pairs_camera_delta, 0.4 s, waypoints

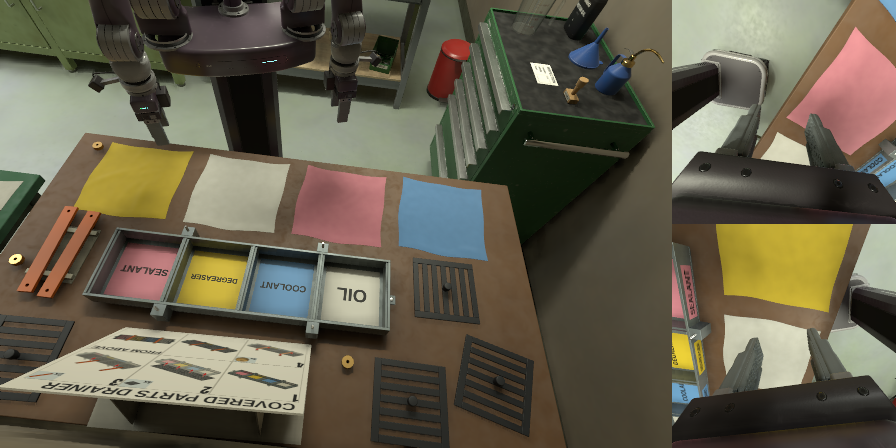R -433 -231 841, -8 53 84, -26 -83 50, 56. L 9 -316 938, -8 52 85, 26 83 -49, 56. Base. Camera 812, 8 -53 -85

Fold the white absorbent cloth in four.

R: position x=+0 y=+1 z=+0 | L: position x=+0 y=+1 z=+0 rotation rx=-0.4 ry=-0.1 rz=+0.0 | base forward=+64 left=+31 turn_left=-12.3
